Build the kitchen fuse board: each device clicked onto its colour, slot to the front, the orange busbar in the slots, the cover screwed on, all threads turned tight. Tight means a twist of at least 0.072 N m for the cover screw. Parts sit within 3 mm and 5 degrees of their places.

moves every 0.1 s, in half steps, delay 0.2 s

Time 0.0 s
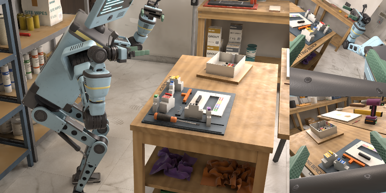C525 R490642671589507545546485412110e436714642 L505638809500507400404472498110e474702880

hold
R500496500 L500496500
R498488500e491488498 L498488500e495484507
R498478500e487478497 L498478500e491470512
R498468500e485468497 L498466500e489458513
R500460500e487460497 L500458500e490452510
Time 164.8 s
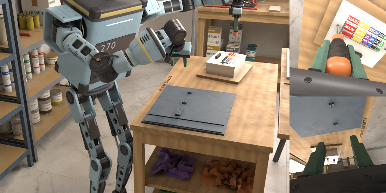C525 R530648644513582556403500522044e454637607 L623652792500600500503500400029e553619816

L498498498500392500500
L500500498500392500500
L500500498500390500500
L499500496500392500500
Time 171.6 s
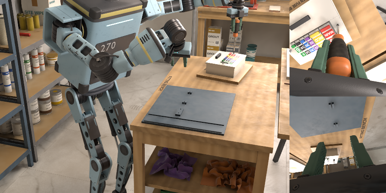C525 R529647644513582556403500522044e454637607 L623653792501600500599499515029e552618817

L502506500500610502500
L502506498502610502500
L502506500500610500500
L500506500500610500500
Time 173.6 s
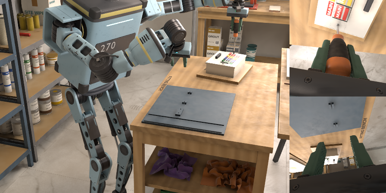C525 R530648644513582556403500522044e454637607 L624653793500600501419500559029e553619816

L499504496500602500500
L500504498498564500500
L502504498498524502500
hold
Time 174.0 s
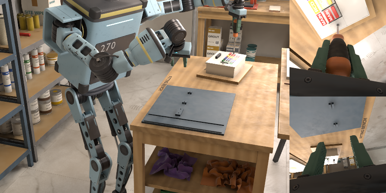C525 R529647644513582556403500522044e454637607 L623653792501600501475500597029e552618817

hold
L502496500
L500490498498492500500
L500490500498454500500
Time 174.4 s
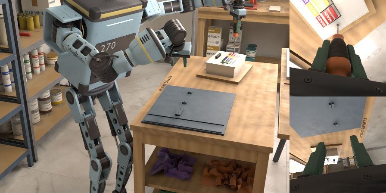C525 R529647644513582556403500522044e454637607 L624653792500600501475499597029e554621815

L498494502498414500500
L500498500500396500500
L500498502500392500500
L500500498500392500500
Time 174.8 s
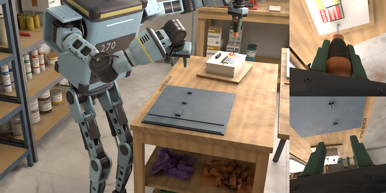C525 R529647644513582556403500522044e454637607 L624652792500600500431500572029e554621815

L498500500500390500500
L498500498500390500500
L498498502498390500500
L498500502498392500500
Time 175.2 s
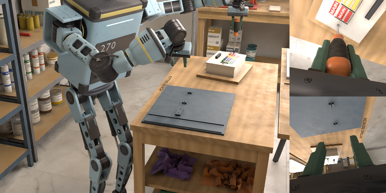C525 R529647644513582556403500522044e454637607 L623652792500600500401500489029e554620815

L498500500500392500500
L498500498500392500500
L500498498500390500500
L500498498500392500500
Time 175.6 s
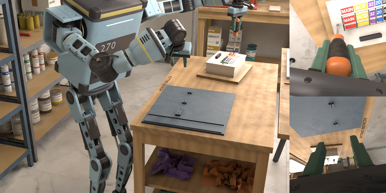C525 R530647644513582556403500522044e454637607 L623652792500600500431500428029e553619816

L500500500498392500500
L498500502498390500500
L498500500500390500500
L502500498500392502500
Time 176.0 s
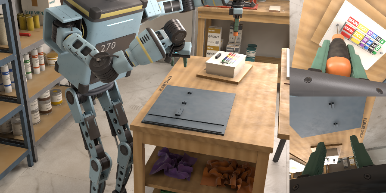C525 R530647644513582556403500522044e454637607 L623652792501600500514500401029e553619816

L502500498498390502500e502502498
L500500500498390500500
L498498502500392500500
L498502498500392500500
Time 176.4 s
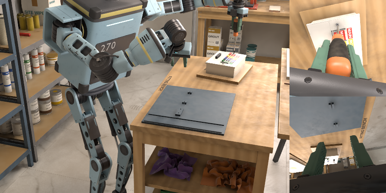C525 R530647644513582556403500522044e454637607 L623652792500600500575500434029e553618816

L499500496500392500500
L502498502498390502500
L504500499498398502500
L502508500500436500500
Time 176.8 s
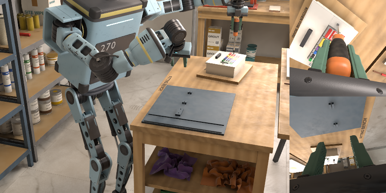C525 R529647644513582556403500522044e454637607 L623652792500600500598500518029e553619816

L500514500500484500500
L498510500500540500500
L500506500500582500500
L500506500500604500500
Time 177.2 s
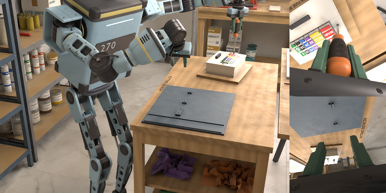C525 R529647644513582556403500522044e454637607 L623653792500600500597500524029e553619816

L500506500500608500500
L500506498502606500500
L500506498502608500500
L500506502500608500500
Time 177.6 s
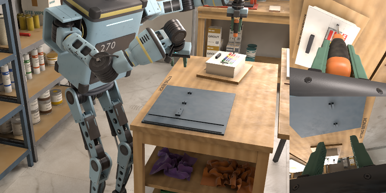C525 R529647644513582556403500522044e454637607 L623653792500600501582500443029e553618816

L500506502500608500500
L502506502500608500500
L502504502500610500500
L502504500500608500500
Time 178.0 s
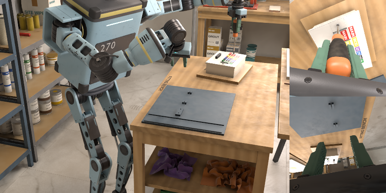C525 R529647644513582556403500522044e454637607 L623654792500600500527500404029e552618817

L504504499500608500500
L504504499500608500500
L500504500500608498500
L500504498500608498500
